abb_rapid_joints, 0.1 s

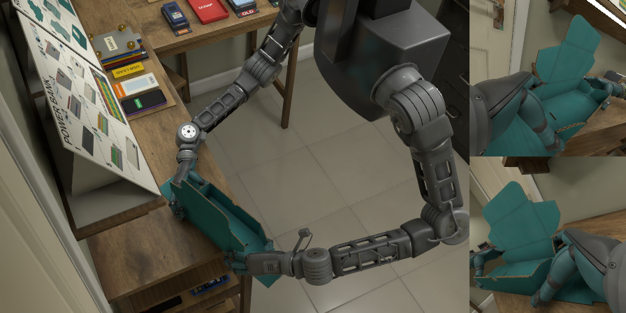R joints 12 12 -25 81 88 -45 -14, 514 33 825, -21 88 -43, 93 31 18, 96, tips 15 -19 119, 21 113 120, 4 114 121, -13 108 121. L joints -17 35 -1 107 86 -39 -2, 455 221 828, 7 -79 -61, -99 1 -12, 96, tips 14 19 118, 21 -102 125, 4 -107 124, -13 -103 122. Torso joints 358. Base. Camera 769 796 2110, -26 -54 -80, -90 43 0
T_ROB_R: MoveAbsJ [12.4,11.6,-25.3,80.7,88.4,-44.7,-13.9], vmax, fine, tool0;
T_ROB_R: g_MoveTo 96.0;
T_ROB_R: Set_thumb [15.0,-19.0,118.7];
T_ROB_R: Set_index [20.6,112.9,119.6];
T_ROB_R: Set_middle [4.3,113.7,120.7];
T_ROB_R: Set_ring [-12.6,107.7,121.2];
T_ROB_L: MoveAbsJ [-16.6,34.8,-1.2,107.2,86.1,-38.9,-2.2], vmax, fine, tool0;
T_ROB_L: g_MoveTo 96.0;
T_ROB_L: Set_thumb [13.7,18.9,118.3];
T_ROB_L: Set_index [21.1,-102.5,124.7];
T_ROB_L: Set_middle [4.3,-106.8,123.8];
T_ROB_L: Set_ring [-12.7,-103.1,121.5];
Set_torso [358.0];
Set_base [0.0,0.0,0.0];

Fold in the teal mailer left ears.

T_ROB_R: MoveAbsJ [12.4,11.6,-25.3,80.7,88.4,-44.7,-14.0], vmax, fine, tool0;
T_ROB_R: Set_thumb [15.2,-18.8,118.7];
T_ROB_R: Set_index [21.3,111.5,120.7];
T_ROB_R: Set_middle [4.3,113.9,120.7];
T_ROB_R: Set_ring [-12.8,108.1,120.4];
T_ROB_L: MoveAbsJ [-16.3,34.9,-1.2,107.1,85.9,-39.0,-1.8], vmax, fine, tool0;
T_ROB_L: Set_thumb [14.7,10.5,121.2];
T_ROB_L: Set_index [21.1,-96.2,126.7];
T_ROB_L: Set_middle [4.3,-101.3,125.9];
T_ROB_L: Set_ring [-12.7,-99.1,121.5];
Set_base [0.0,0.1,0.0];
